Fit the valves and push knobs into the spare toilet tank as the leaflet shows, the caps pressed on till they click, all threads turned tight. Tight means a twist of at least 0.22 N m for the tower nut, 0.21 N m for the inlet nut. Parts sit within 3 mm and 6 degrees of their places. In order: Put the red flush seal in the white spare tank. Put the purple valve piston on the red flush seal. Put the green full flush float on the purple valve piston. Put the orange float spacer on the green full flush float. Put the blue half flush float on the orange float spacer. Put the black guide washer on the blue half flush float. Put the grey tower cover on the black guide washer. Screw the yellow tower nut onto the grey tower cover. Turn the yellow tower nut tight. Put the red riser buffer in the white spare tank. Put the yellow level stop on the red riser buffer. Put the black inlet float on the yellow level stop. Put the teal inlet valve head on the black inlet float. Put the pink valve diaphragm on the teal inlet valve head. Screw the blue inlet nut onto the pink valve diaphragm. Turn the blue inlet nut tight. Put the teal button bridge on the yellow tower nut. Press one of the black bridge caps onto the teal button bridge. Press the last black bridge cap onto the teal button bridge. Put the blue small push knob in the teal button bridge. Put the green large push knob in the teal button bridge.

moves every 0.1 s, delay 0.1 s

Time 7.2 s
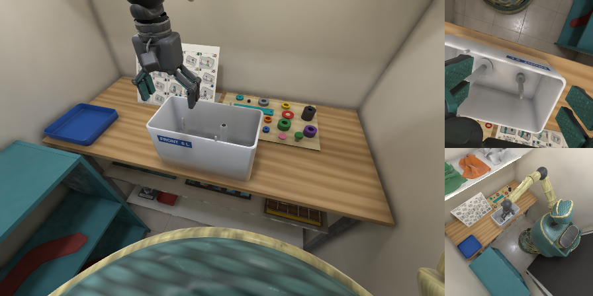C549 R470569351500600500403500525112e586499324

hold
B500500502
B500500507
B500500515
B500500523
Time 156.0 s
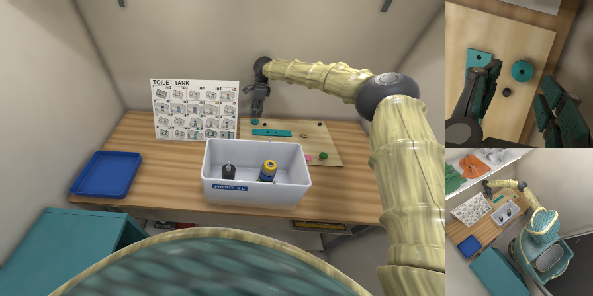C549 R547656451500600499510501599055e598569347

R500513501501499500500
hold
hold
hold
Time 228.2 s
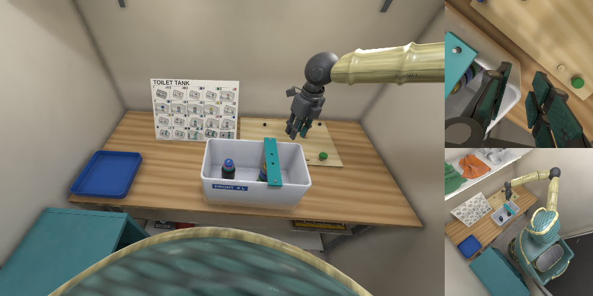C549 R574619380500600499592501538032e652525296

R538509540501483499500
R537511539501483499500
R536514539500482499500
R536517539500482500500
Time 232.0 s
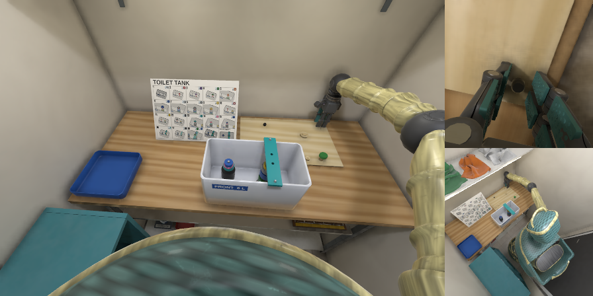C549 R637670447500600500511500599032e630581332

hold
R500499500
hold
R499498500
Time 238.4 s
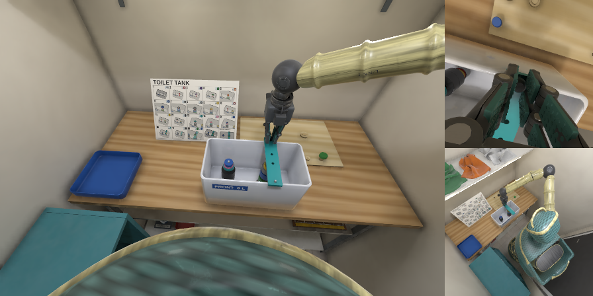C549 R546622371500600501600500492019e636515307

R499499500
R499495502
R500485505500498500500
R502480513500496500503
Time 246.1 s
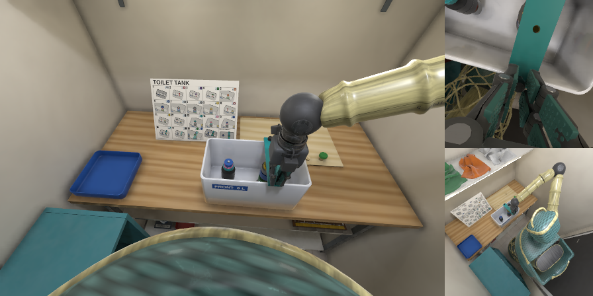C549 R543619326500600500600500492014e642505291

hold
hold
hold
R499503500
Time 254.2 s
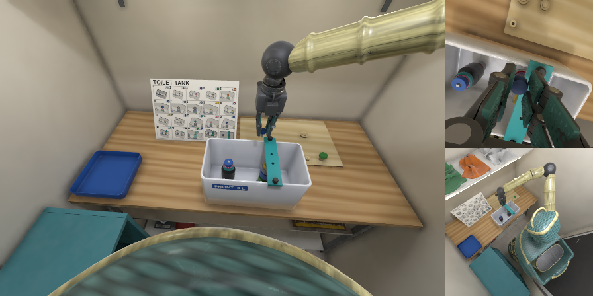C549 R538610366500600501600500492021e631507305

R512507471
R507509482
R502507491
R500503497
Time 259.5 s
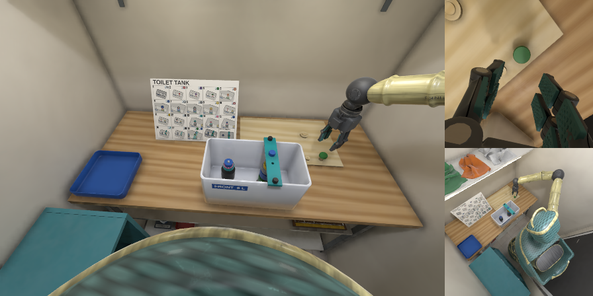C549 R614643383499600499543500410050e659528288

R506527503
R501516501
hold
hold
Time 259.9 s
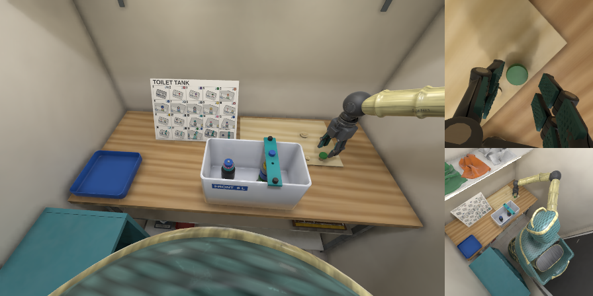C549 R618655385500600500537500407050e659533292

hold
hold
R499509501
R498518501
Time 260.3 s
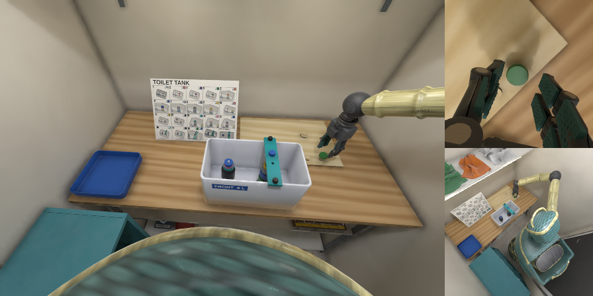C549 R618655385500600500537500407050e659533292

R498522501
R499519501
R500512500
R499505499
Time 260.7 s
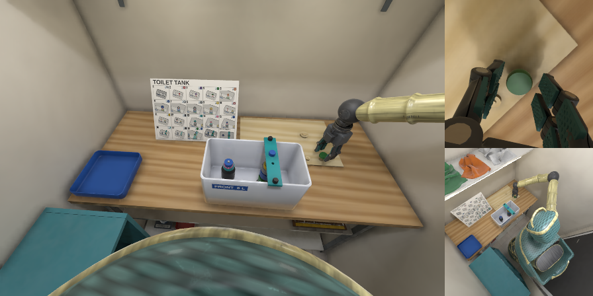C549 R618663386500600500537500407050e658537295

hold
R499500500
R500500500500500500473
hold
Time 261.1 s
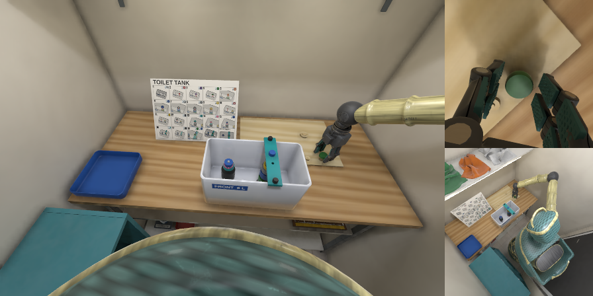C549 R618664386500600500537500407050e658538296

hold
R499499500
R499498500
R499489500
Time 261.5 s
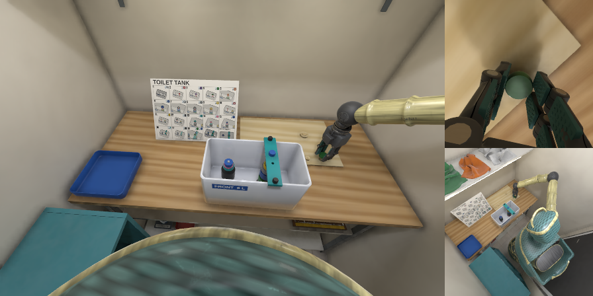C549 R618664386500600500537500407033e658538296

R499477500
R499464500500498500500
R498456499500496500500
R494452497500491500500
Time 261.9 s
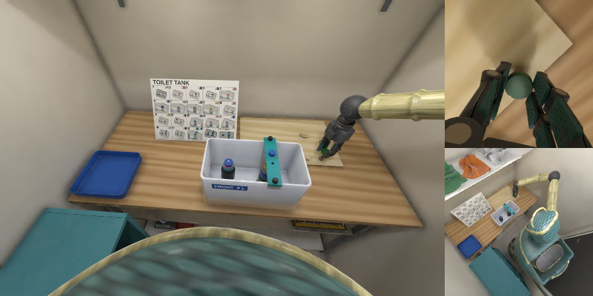C549 R618653386500600500539500408033e659531290

R488451493499486500500
R479454488499483500500
R472458485499483500500
R467463481500483500500
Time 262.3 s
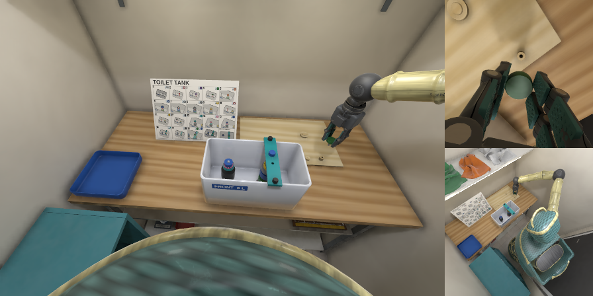C549 R611633382500600500557500418033e659522283

R464466479500483500500e499486488
R462469478499484500500
R460472478499484501500
R458477477499483501500
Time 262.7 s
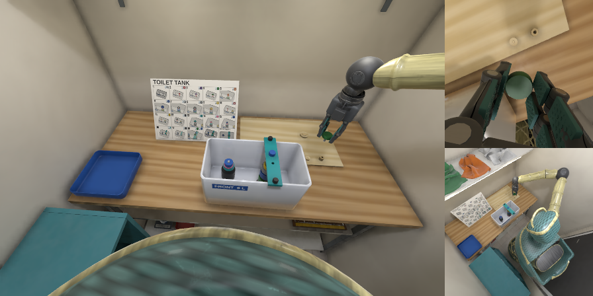C549 R596618372501600501575500434033e658516279

R457481475499483500500
R455486474499483500500
R454492474499483501500
R453497474499484501500
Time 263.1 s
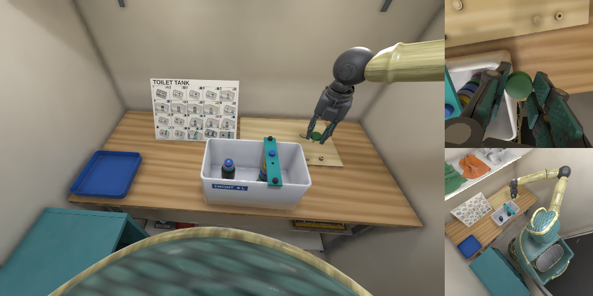C549 R578611361501600500590500456033e654510280

R453499473500484501500
R453500473500483501500
R454500474499483501500e485495517
R458502476499486500500e484495518
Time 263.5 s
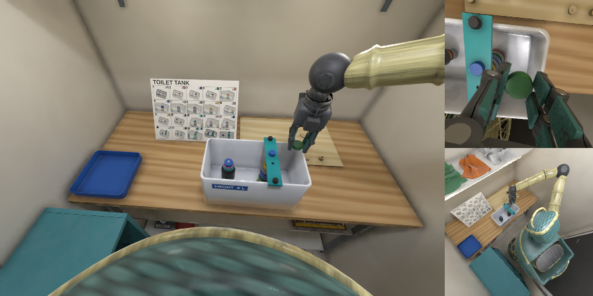C549 R558610349500600501598500479033e647506286

R463504480500490501500
R473507485500494501500
R483509490
R492506496
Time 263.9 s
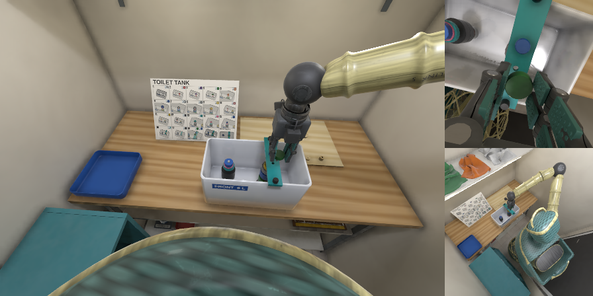C549 R545612341501600500600500493033e641504292

R497502499
hold
hold
R502502505
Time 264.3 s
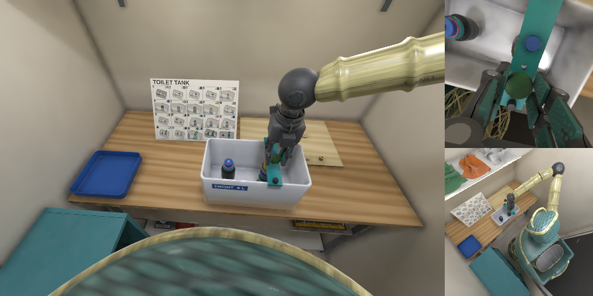C549 R543613341500600500600500493033e640504292

R504505509
R503507509
R502508505
R500508502
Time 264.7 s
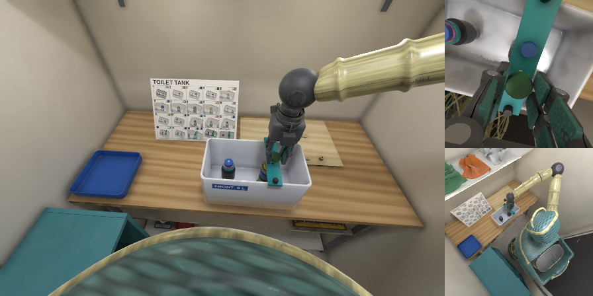C549 R544615344500600500600500493033e640506294

R500507500
R500504500
hold
hold
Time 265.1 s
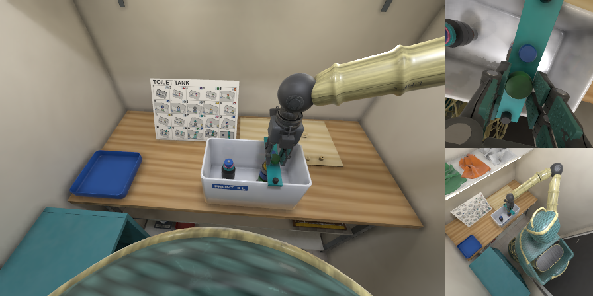C549 R545618344500600500600500493033e640507295

R499505500
R499511500
R500513500
R500510500
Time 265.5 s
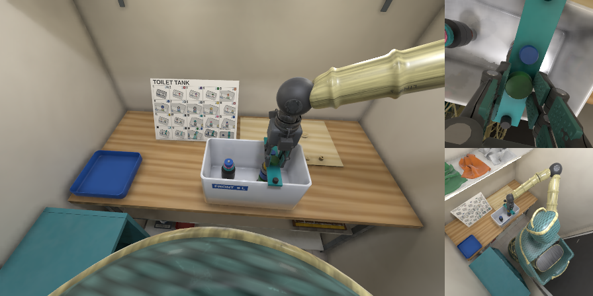C549 R544622344500600500600500492033e640508297

R500506499
hold
hold
hold
R500500500
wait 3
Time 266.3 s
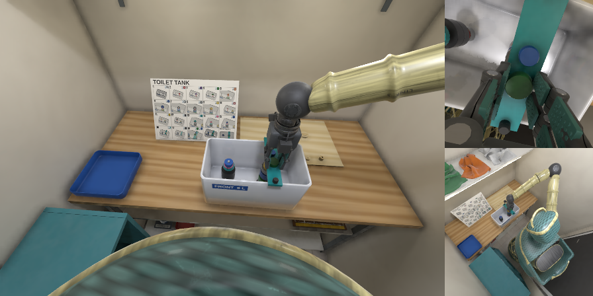C549 R545623344500600500600500493033e640508297

R499500500500500500513
hold
hold
R500500500
R500495500
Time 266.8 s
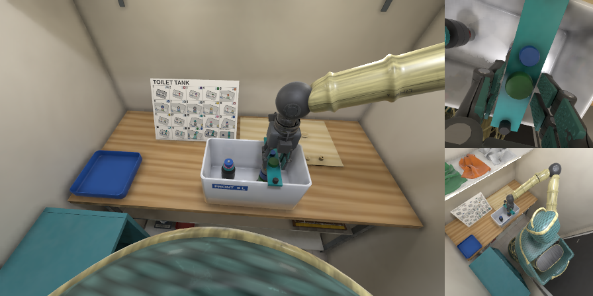C549 R544623344500600500600500493046e640508297

R500485500
R499473500500500499524
R499462500
R499456500
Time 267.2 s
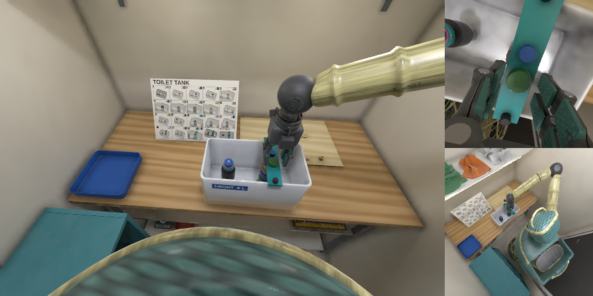C549 R544617344500600500600500493048e640506294

R500459500
R500466500
R500475501
R499484501
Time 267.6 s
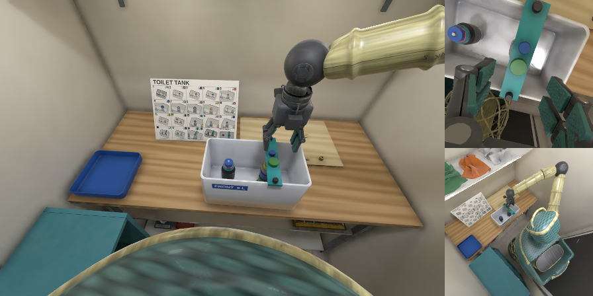C549 R544598344501600500600499493070e641499286

hold
R500499500
hold
hold
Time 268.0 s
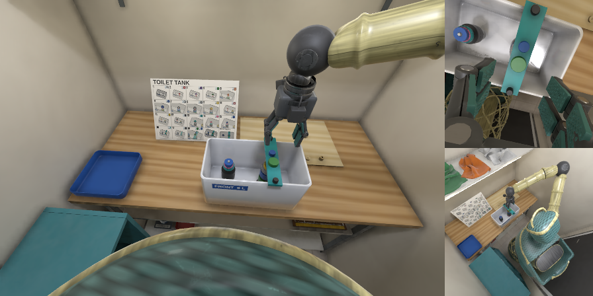C549 R545596344501600500600499493070e641498285

hold
hold
hold
hold
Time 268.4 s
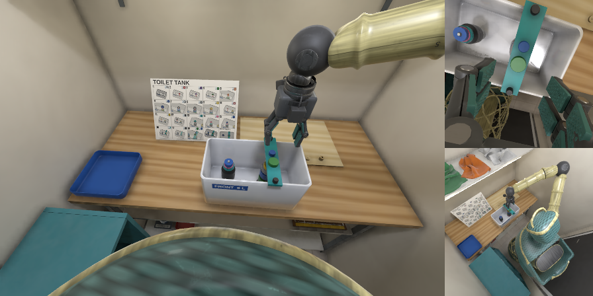C549 R545596344501600500600499493070e641498285

hold
hold
hold
hold
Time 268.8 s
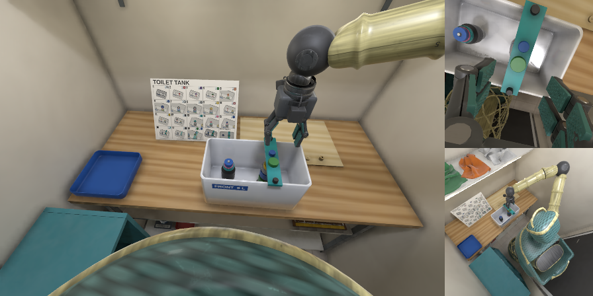C549 R545596344501600500600499493070e641498285

done
